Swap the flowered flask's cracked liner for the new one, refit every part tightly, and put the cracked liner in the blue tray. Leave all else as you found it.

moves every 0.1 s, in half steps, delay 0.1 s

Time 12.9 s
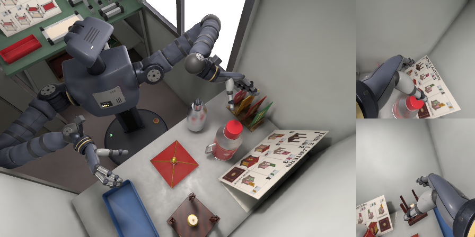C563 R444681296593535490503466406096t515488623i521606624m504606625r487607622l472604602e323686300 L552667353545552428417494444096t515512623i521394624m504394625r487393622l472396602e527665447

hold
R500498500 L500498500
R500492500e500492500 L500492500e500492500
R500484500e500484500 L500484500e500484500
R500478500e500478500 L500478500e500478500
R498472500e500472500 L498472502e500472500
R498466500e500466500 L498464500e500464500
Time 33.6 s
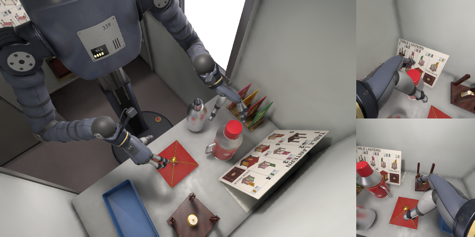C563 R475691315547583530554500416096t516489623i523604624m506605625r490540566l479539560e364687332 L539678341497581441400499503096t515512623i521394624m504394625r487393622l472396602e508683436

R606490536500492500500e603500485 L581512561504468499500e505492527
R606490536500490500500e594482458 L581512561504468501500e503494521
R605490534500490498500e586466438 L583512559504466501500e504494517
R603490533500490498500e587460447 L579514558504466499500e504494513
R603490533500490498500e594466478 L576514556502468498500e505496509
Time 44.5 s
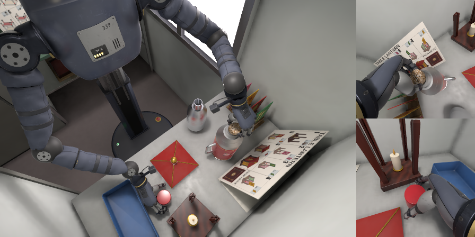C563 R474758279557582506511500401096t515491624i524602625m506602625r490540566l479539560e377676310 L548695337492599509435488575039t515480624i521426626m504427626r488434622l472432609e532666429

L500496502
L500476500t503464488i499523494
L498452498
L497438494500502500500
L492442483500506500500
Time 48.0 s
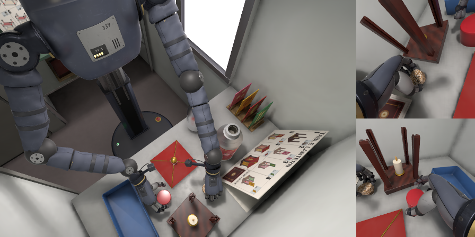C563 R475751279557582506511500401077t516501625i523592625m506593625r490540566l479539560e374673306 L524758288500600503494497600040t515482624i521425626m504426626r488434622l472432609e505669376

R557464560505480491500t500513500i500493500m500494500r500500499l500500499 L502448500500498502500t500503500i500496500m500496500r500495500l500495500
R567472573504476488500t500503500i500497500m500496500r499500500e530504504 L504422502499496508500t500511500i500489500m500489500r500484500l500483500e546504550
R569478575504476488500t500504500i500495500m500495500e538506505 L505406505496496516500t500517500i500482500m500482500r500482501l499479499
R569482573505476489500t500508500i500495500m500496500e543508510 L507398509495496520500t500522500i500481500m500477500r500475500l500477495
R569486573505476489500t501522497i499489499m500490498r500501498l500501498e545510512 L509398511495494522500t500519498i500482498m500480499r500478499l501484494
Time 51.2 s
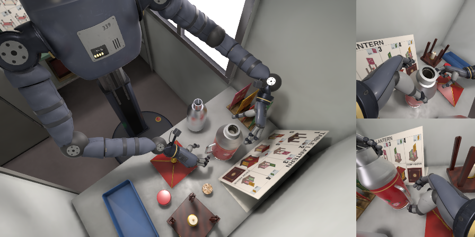C563 R518737326562564545559500419054t515512624i523581625m506581625r491540566l479539560e400677314 L556705341431569478469500595096t515516622i521390623m504391624r487392621l472396602e531667434

Lt501513489i500485487m501487490r500482486l498482483
Lt500507493i500492490m501489491l498487487
Li500496496m500495496r500493494
Ll499496495
R504500502t500505500i500496500m500496500 L496504499t500497503i500504504m500504504r500505504l501503503
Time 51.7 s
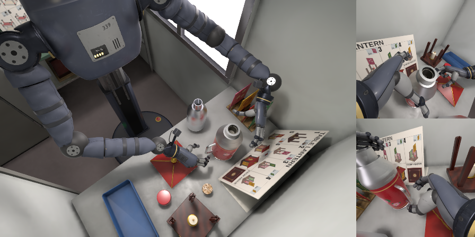C563 R518737326562564545559500419054t515512624i523581625m506581625r491540566l479539560e400677314 L556705341431569478469500595096t515536607i521371607m504371609r487370606l470377585e531667434

R518504514t500506500i500495500m500495500 L486522496t500496505i500506505
R533510528i500495500m500495500 L475540493t500496504m500505504
R538512531t500504500i500495500m500495500 L469550492t500498501i500502501m500501500
R537510529t500504500i500495500m500495500 L469550492t500493504i500505503m500503501
R527508522t500504500i500495500m500495500 L475542493t500499501i500501500m500500501
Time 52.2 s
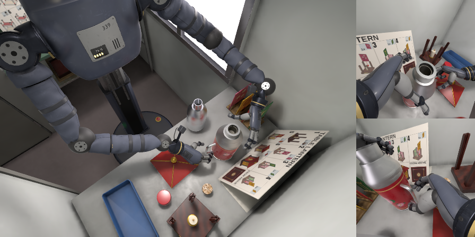C563 R524738330562564545559500419042t515518624i523575625m506575625r491540566l479539560e406678319 L552712340431569478469500595096t515532611i521376612m504375613r487375609l471382591e528670433

R516506514t500504500i500495500m500495500 L479532493t500496502i500503502m500502501
R507502505t500504500i500495500m500495500 L488516496t500502499i500498499m500499500
Rt500504500i500495500m500495500 L496504498
Rt500504500i500495500m500495500 L500500500t500502499m500499500
Rt500504500i500495500m500495500
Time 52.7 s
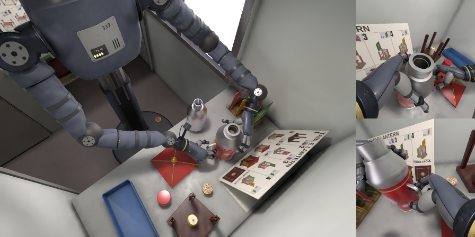C563 R528740333562564545559500419028t515524624i523567625m506567625r491540566l479539560e411679324 L547720338431569478469500595096t515530613i521377613m504376613r487375609l471382591e525673432

Rt500505500i500495500m500495500
Rt500505500i501495500m500495500 Lt500493505i500507506m500508506r500507506l500508507
Rt500505500i501495500m500495500 Lt500488507i500511508m500512508r500511509l500512510
Rt500505500i500495500m500495500 Li500513508m500513508r500512508l500511509
Rt499505500i500495500m500495500 Lt500499501i500514507m500512506r500514507l500507505
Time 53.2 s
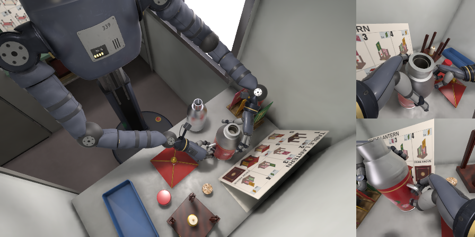C563 R528740333562564545558500419013t516531624i524559625m506559625r491540566l479539560e411679324 L547720338431569478469500595096t515525616i521382617m504382619r487381615l472390598e525673432

Rt499505500i500495500m500495500 Lt500504498i500501500m500499499r500505502l500499499
Rt500505500i500495500m500495500 Lt500501499i500499499
Rt500505500i500496500m500496500 Lt500496501i500504501m500502500r500500501l500499499
Rt500505500 Lt500491503i500506503r500504502l500501501
Rt500504499i499497499m500498499 Lt500501499i500499500m500501501r500502501
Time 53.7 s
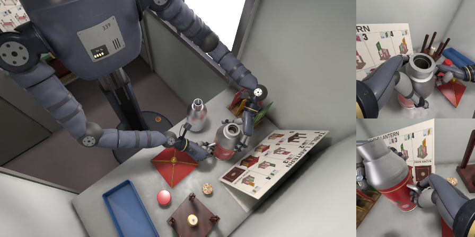C563 R528740333562564545559500419000t515539625i524552626m506551626r491540566l479539560e411679324 L547720338431569478469500595096t515522617i521390621m504387621r487391620l472396602e525673432

Rt502518493i497491496m499491495r499501498l500500498 Lt500501500l500498499
Rt504530485i496485493m498485491r500500497l501500497 Lt500487505i500507502m500503501
Rt503522490i497490495m499490494r500500497 Lt501468507i499517504m500509501
Rt502512495i500493497m499495497r500500497l501501497 Lt502462506i499520504m500511501
Rt501503499i502498500m499500500r500500497 Lt500465505i499521505m500512502r500506502
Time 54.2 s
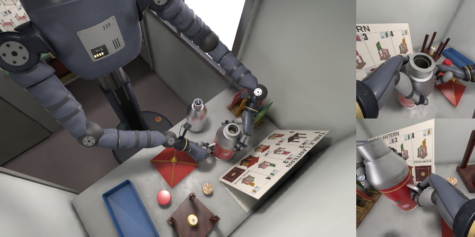C563 R528740334562564545559500419000t515543624i521550625m507549624r490540563l479539557e411679324 L547720339431569478469500595096t516516620i521391622m504390622r487392621l472395602e525673432

Rt500501499i501499500m498501500r500500497l500500498 L501500496t498461503i499527507m500518504r500508502l500503502
Ri500499500r500501497l500500498 Lt498460502i499528506
Rt500501499i500498499m500499500r500501499l500501499 Lm501517503r501507502l500502501
Rm500498500r499501500
Ri499499499 L498500500502500498500
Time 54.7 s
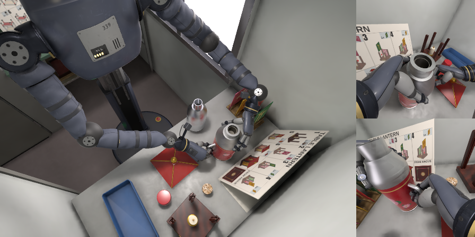C563 R529740333562564545559500419000t515541624i524550626m505550625r490541559l479540554e411679324 L547719338431569478469500595096t516515622i522392623m504390624r487394622l472399604e525673432

Rl500500501 Lt497461502i498526505
Rt501503499r500500501 L500502498t496469503i498521505m501513502r501505501
Lt496479503i498516505m501510502r501504501
Lt495489501i498512504m501508501r501503501
L500502498498494500500t495495500i498510503m501507501
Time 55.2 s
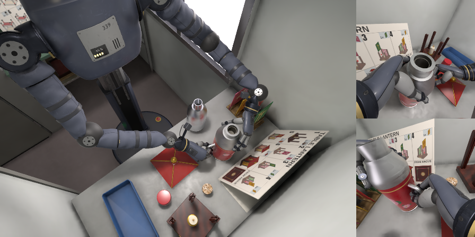C563 R529740333562564545559500419000t515540624i523548625m505549625r490541560l478541555e411678324 L547719339431570479470499595096t517515622i522391622m504389624r488393622l473400605e525673432

L498502498498488500500t496498499i498509503m500506501r501503501
Rm500499500 L500502500500480500500t496496500i498510503m500506501
L499502504500472500500t498481503i498514504m500508501r500503500
L499504506500468500500t501465505i498521505m500512502r500505501
Rm501499499 L499504504500466500500t504457504i497525504m500513501r500505501
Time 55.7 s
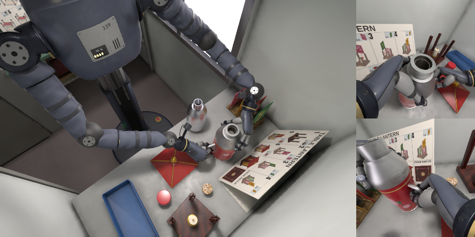C563 R528740333562564545559500419000t515540624i523548625m505549625r490541560l478541555e411678324 L547719338434569470458499591096t512518620i522393623m505392624r488394622l473400605e523674437

L498504500500464500500r500506501
L498506500498464498500t506458504i496525504
Ri501501500 L498506500498464498500t507458504m499512501
Rt500503499 L498506498500464500500r501505501
L498506498500464500500
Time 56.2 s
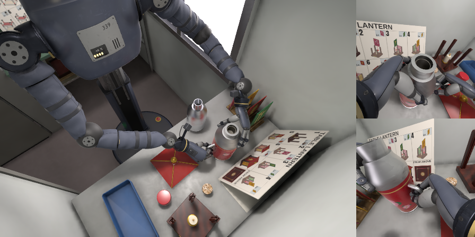C563 R528740333562564545559500419000t515540624i523548625m507549625r490541560l478541555e411678323 L547719339444570455437500578096t513517621i523394624m505393624r487396622l473400604e517675447

L496506498498464500500
L496506498498466500500t503460503
L494506497500472500500t501463503
L496504498502480500500t499467503i497523505m500512502
Lt498477503i497519505m501510502
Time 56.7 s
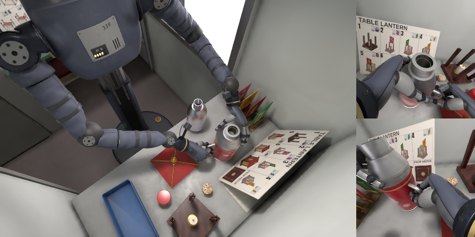C563 R528740334562564545559500419000t515540624i524548625m507549625r490541560l478541555e411678324 L548719339461569439416501554096t518515622i522391623m504391624r487395622l473400604e507680451

Lt497487502i497514504m501507501r502505501
Lt496494500i497512503m501506501r502504501
Lt496497499i497510503m501505501
Lt496498499i497508503m501504501r502503501
Lt497494501i498509503m501504501
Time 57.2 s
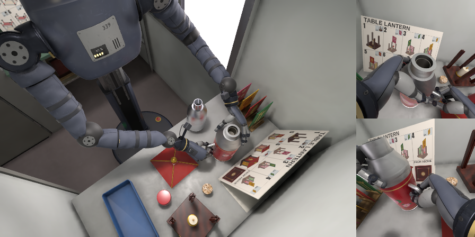C563 R528740334562564545559500419000t515540624i524548625m507549625r490541560l478541555e411679324 L548719338464570438414500551096t517516621i521391622m504391624r487395622l473399604e505681451

L498504500500498502500t500497501i499503501m500501500r501501500l500499500
L496504501500496502500t501499501i500499499m500499499r500499500
Lt502501500i500497499m499497499r500497499l500499499
L498502500502498500500t502502499i500497498m499496498r500496498l500498499
L500498498500506500500t502504497i500497497m500496497r500496498l500497498
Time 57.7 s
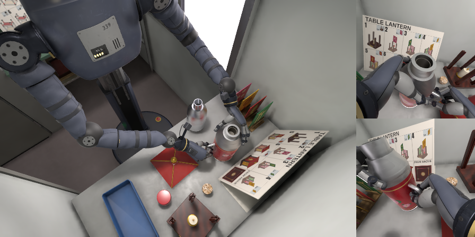C563 R528740334562564545559500419000t515540624i524548625m507549625r490541560l478541555e411679324 L547719338465569437413500549096t517518620i521388622m504389623r487393622l473399604e503682450

L500494498500514500500t499506496i500493494m500492494r500489493l500488492
Ri500502501 L502496500500512500500t496506496i500490492r500491494
Lt497504498i500495497r500493495
Lt499501499i500501500l499495496
Ll499497497
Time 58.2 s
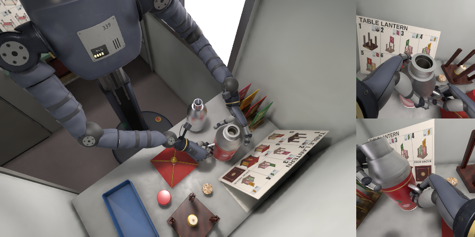C563 R528740334562564545559500419000t515540624i524548625m507549625r490541560l478541555e411679324 L548719338461569440416500555096t515525616i521378614m504381617r487382614l472387596e508680451

L498496500t500498501i500505503m500503502r500502502l500504503
L498488498506500497500t499490506i500511507m500512507r500511507l500511508
L499476496515502492500t500488507i500511507m500512507r500511507l500512508
L499466494522502485500i500511506m500512505r500512505l500512507
L497462494527500481500t500493503i500511503m500499499r500512502l500510505
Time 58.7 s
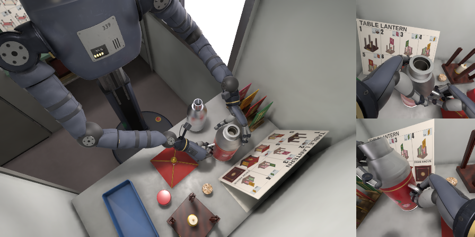C563 R528740333562564545559500419000t515540624i524549625m507549625r490541560l478541555e411679324 L547716338462574444417500555096t515517621i521390622m504389623r487389620l473397603e508680450

L497468496529498481500t500488502i500511502m500496498r500511501l500505502
L497474496531500482500t500489502i500509501r501500500l500503501
L497478496531500482500i500506500
L499480494531500482500t500495500i500505500m500499500r500496500
L497482494531500482500t500496500i500504500
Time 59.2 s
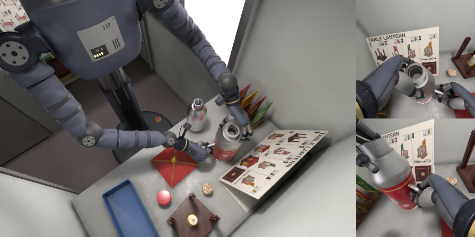C563 R528740333562564545559500419000t515540624i524549625m507549625r490541560l478541555e411679324 L547709337478591466416500555090t515502625i521405625m504388622r488397621l473410609e512680443

Ri500500499 L497484496531502480500t500496500
L497484496529502481500t500492500i500505500m500503501r500501500l499493497
L497484496526500483500t500499500i500501500m500502502r500503500l499497499
L497488496522500485500i500499500m500510503r500511500
L499492496518500488500m500512502r500511500
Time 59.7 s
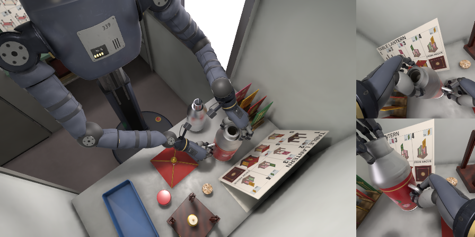C563 R528740334562564545559500419000t515540624i523548625m507549625r490541560l478541555e411679324 L547704337495600492416500555079t515495625i521412625m504390623r487398622l473408608e517679432

L498496498511500495500m500511501r500505500
Lm500512501r500502500
Lt500486500i500507500m500502500r500501500
Lt500500499i499500500m500502500
Lt500497500i500502500m500502500r500505500l500502501
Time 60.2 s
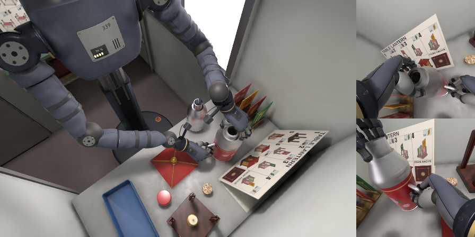C563 R528740334562564545559500419000t515540624i523548625m507549625r490541560l478541555e411679324 L547703337500600500416500555071t515494625i521411625m504406626r487408622l473409609e518679428

Lt500501500i500502500m500503500r500503500
Rt500503499 Lt500489500i500511500m500510500r500510500l500510500
Li500511500m500512500r500512500l500511500
Lt500497500i500505500m500512500r500511500
Lt500495500i500503500m500500499r500503500l499500500
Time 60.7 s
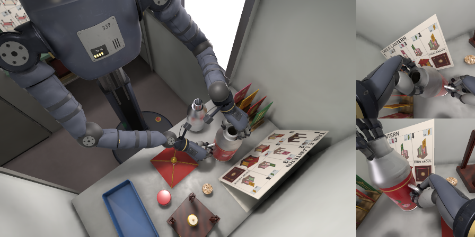C563 R528740333562564545559500419000t515540624i523548625m507549625r490541560l478541555e411679324 L547703337500600500416500555055t515488625i521419626m504415625r487418622l473419609e518679428

Lt501478496i500512498m500501499l500498500
Rt500503498 Lt503462489i499520496m500505498
Ri501502500 Lt504458487i499524495m500509499e508494503
Lt504459486i499529493m500512498r500501500l500501500e529478510
Rt500503499 Lt504462488i499529494r500504500l500504500e551460515
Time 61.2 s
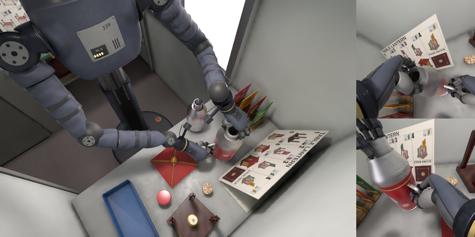C563 R528740333562564545559500419000t515539623i523548625m507548625r490541560l478541555e411679324 L547704337500600500416500555050t515483624i521418625m504417625r487422622l473419609e519678428

L502498500t503465489i499525495m501511498e559450516
Lt503469492i499523496m501509499e559446512
Lt503474494i499520497m500508499e555444509
Lt502477495i499518497m500507499e550442504
Lt502479496i499517498m500506499e544442502
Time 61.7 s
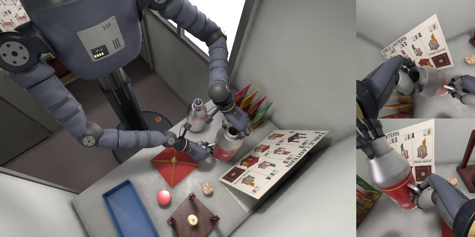C563 R528740334562564545559500419000t515539623i524547625m507548624r490541560l478541555e411679324 L547703337500600500416500555050t515484624i521419625m504418625r487425622l473423609e533665431

Lt502480496e540444499
Li500518498e537446495
Lt502477495e533446494
Lt502474494i499520497m501506499e529448492
Ri500502500 Lt502472494m500507499e528448489
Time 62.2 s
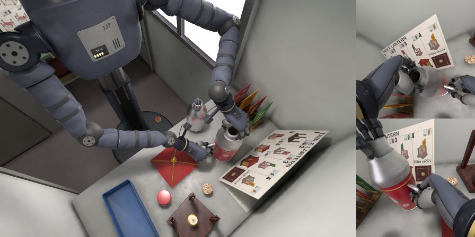C563 R528740333562564545559500419000t515539623i524547625m507548624r490541560l478541555e411679324 L547704337500600500416500555051t515485624i522419626m504419625r487425622l473423609e544650430

Li499521496m500507499e524450487
L500498500500500500500e522450487
Le518452484
Le516454484
Lt503473494i499520497e515452480
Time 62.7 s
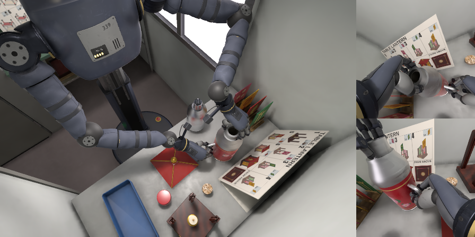C563 R528740333562564545559500419000t515539623i523547625m507548624r490541560l478541555e411679324 L547704337500600500416500555050t515485624i521419626m504419625r487425622l473423609e550637427

Le513454479
Le511452479
Le509452477
Le507452475
Rt500503499 Le506450472
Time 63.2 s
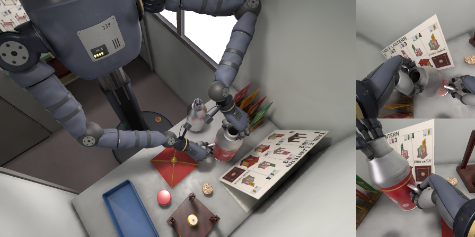C563 R528740333562564545559500419000t515539623i523547625m507548624r490541560l478541555e411679324 L547704337500600500416500555050t515485624i521419626m504419625r487425622l473423609e553624421

L500498500500494500500t503474495i499519497m501506499e502456468
L500498500500472500500e497480459
Ri501501500 L500498500500448500500
L500498500500426500500
L500498500502412500500e485522431
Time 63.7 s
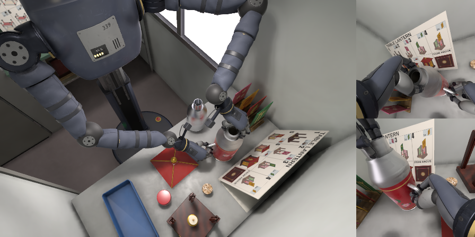C563 R528740333562564545559500419000t515539623i523547625m507548624r490541560l478541555e411679324 L547704337500600500407500537050t515485625i522419626m505419625r487425622l473423609e553617412

L498498500502408500500
L498498500500408500500e478516433
L498498500500406500500t504475495
L498498500502412500500
L498498500502426500500i498518497e481516461
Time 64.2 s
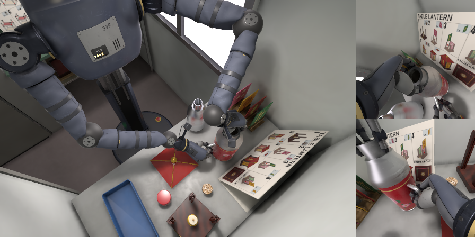C563 R528740333562564545559500419000t515539623i524547625m507548624r490541560l478541555e411679324 L547703337500600499411500454050t514485625i522420626m505419625r487425622l473423609e548623395

L498498500500446500500
L498498500500472500500
Lt505474495i499519497
hold
hold
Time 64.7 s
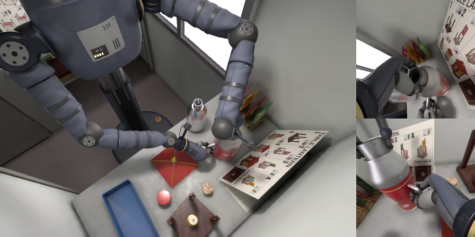C563 R528740333562564545559500419000t515539623i524547625m507548624r490541560l478541555e411679324 L547703337500600500437500422051t515485625i521419626m504419625r487425622l473423609e545626389

hold
hold
L500496498
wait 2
L498496500500496500500t503476495i499518497m500506499
Lt501489498i500508499m500503499
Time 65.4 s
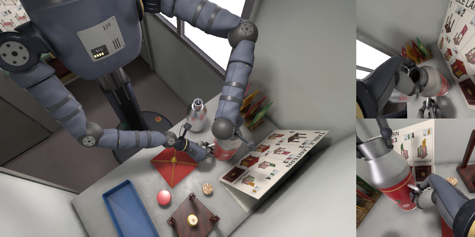C563 R529740333562564545559500419000t515539623i524547625m507548624r490541560l478541555e411679324 L547703337500600500437500422050t516484625i521419626m504419625r487425622l473423609e545626389

L498498500500496500500t500501500i500499500m500499500
Lt500502500i500498500m500498500r500498500l500498500
L498496500500518500500t501503500i500498500m500497500r500496500l500496500
L498498500500542500500t501504500i500497500m500497500r500495500l500495500
L500500502500564500500t500510500i500493500m500493500r500488500l500488499
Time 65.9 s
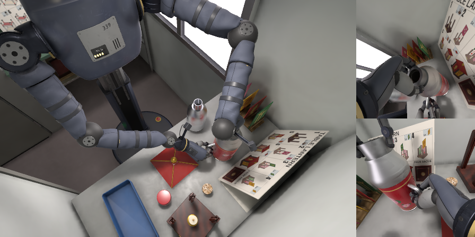C563 R528740333562564545559500419000t515539623i524547625m507548624r490541560l478541555e411679324 L547703337500600500435500424056t515487625i521416626m504416625r487424622l473421609e545625389

L500500502500580500500t499508500m500495500r500489500e520474537
L500500502500586500500t499504500i500497500m500499500
L500500502498584500500i500501500
L500500502498570500500i500502500e516480546
L498500500500554500500
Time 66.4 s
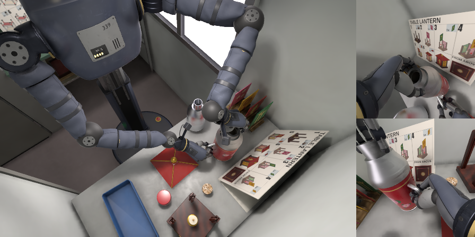C563 R528740333562564545559500419000t515539623i524547625m507548624r490541560l478541555e411679324 L547703337500600500401500486069t515495625i521410626m504411625r487411622l472410608e550620400

L498498498500530500500
Ri500502500
L500500500
L500500502500500500500
hold
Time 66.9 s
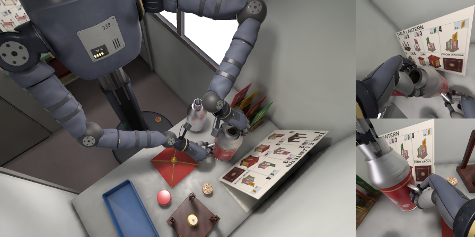C563 R528740333562564545559500419000t515539623i523547625m507548624r490541560l478541555e411679324 L547703337500600500401500512068t515495625i521411626m504412625r487411622l472409608e552618405

L500500500
Le500522512
Le499546524
Le496556528
Le494556528
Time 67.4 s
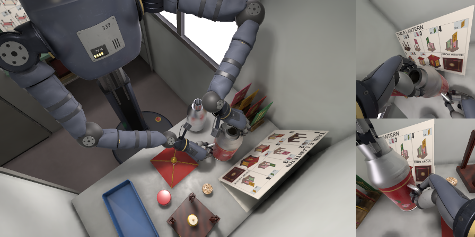C563 R528740333562564545559500419000t515539623i523547625m507548624r490541560l478541555e411679324 L547703337500600500401500512068t515495625i521411626m504412625r487411622l472409608e552622408

Le492554527
Rt500502499 Le489556525
Le485556522
Le483554520
Rt500503499 Le480554518
